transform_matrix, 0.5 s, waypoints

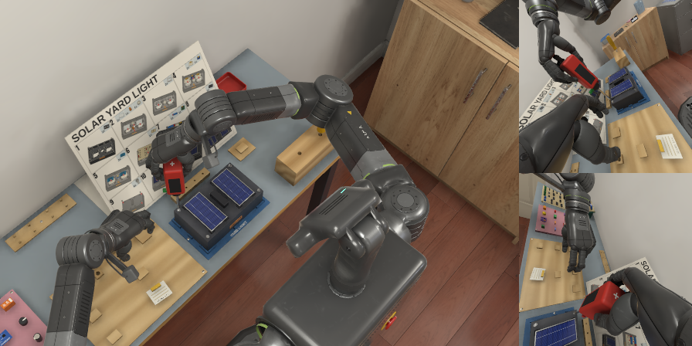R 471 -2 1068, -4 -1 -100, 64 77 -4, 35, tips 15 20 124, 23 70 125, 6 70 125, -10 43 56, -22 41 51. L 433 150 986, 3 -13 -99, -20 97 -14, 64, tips 15 -7 125, 24 -86 126, 7 -87 125, -10 -40 66, -22 -39 60. Base. Camera -116 462 2347, 30 -41 -86, -73 -68 6
right matrix: -0.766 0.642 -0.040 0.471 0.643 0.766 -0.014 -0.002 0.022 -0.036 -0.999 1.068; gripper: 0.035; thumb: 0.015 0.020 0.124; index: 0.023 0.070 0.125; middle: 0.006 0.070 0.125; ring: -0.010 0.043 0.056; little: -0.022 0.041 0.051
left matrix: -0.979 -0.202 0.030 0.433 -0.204 0.970 -0.134 0.150 -0.002 -0.138 -0.990 0.986; gripper: 0.064; thumb: 0.015 -0.007 0.125; index: 0.024 -0.086 0.126; middle: 0.007 -0.087 0.125; ring: -0.010 -0.040 0.066; little: -0.022 -0.039 0.060
base: 0.000 0.000 0.000

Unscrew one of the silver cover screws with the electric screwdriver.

right matrix: -0.762 0.646 -0.039 0.469 0.647 0.762 -0.014 -0.001 0.021 -0.036 -0.999 1.065; gripper: 0.020; thumb: 0.019 0.066 0.103; index: 0.021 0.046 0.117; middle: 0.005 0.047 0.115
left matrix: -0.979 -0.202 0.030 0.433 -0.204 0.970 -0.134 0.149 -0.002 -0.138 -0.990 0.985; gripper: 0.063; thumb: 0.015 -0.008 0.125; index: 0.024 -0.085 0.126; little: -0.021 -0.039 0.059
